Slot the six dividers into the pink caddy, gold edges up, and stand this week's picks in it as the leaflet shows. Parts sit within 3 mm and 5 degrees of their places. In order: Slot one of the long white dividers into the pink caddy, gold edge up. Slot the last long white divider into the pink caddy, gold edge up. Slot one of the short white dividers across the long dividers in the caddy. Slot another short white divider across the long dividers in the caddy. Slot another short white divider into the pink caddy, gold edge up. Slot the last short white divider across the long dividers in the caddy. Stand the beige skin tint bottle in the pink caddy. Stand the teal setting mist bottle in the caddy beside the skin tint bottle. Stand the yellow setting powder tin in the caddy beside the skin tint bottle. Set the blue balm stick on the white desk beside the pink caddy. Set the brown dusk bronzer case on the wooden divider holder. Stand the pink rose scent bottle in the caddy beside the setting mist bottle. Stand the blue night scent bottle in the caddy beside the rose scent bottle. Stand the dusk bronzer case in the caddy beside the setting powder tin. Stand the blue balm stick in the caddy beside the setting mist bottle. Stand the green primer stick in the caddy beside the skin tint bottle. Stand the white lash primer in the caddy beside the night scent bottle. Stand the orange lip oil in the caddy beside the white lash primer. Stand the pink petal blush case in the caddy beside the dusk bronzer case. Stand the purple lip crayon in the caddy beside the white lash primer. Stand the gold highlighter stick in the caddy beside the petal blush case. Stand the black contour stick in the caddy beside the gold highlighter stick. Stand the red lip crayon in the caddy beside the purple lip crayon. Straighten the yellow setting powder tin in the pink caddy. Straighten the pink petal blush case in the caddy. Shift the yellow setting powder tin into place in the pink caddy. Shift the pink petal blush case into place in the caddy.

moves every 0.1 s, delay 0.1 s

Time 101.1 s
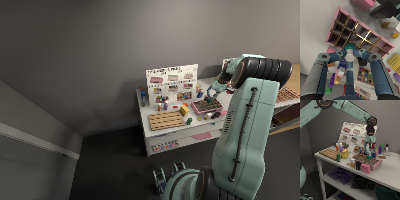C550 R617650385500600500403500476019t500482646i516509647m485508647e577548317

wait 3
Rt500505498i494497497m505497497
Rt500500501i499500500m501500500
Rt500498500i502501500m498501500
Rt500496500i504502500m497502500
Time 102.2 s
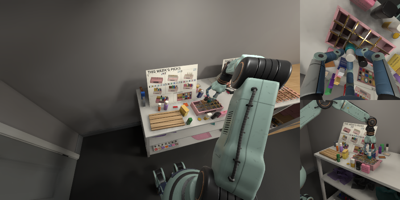C550 R617650385500600500403500476034t500474646i522512646m479512646e577548317

R500496500
R500487500
R500482500
R499484500
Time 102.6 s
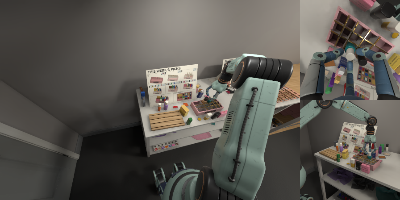C550 R617648385500600500403500476037t500473647i523513647m477513647e577547317

R500489500
hold
R500499500
hold
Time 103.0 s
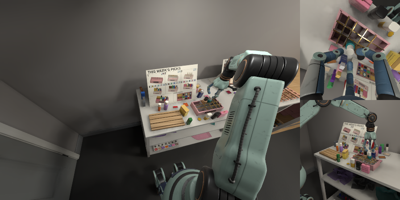C550 R617643385500600500403500476037t500473647i523513647m477513647e577545315

hold
R486500495500499500500t500488500i510506500m490506500
R472500489500497500500i511506500
R462500484500496500500
R457500482500495500500
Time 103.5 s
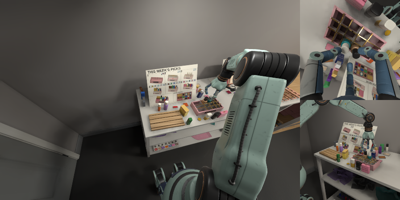C550 R611643383500600500403500474053t500465647i529517647m470517647e573541314

R455500482499495500500
R456500483499495501500
R455500483500495501500
R455500482500495500500
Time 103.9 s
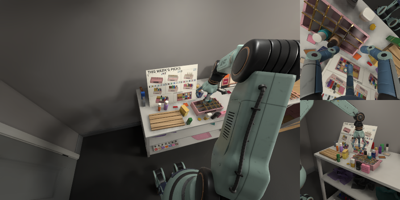C550 R592643375500600500405500467061t500462647i534519647m467519647e563532308

R456501482500495500500
R456502482499495501500
R458505483499496501500
R462508485500496501500
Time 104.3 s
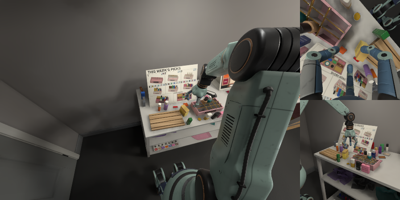C550 R573643367500600500408500460061t500462647i534519647m467519647e554525302

R473510489500497501500
R485511494500498500500
R493509498
R497504499
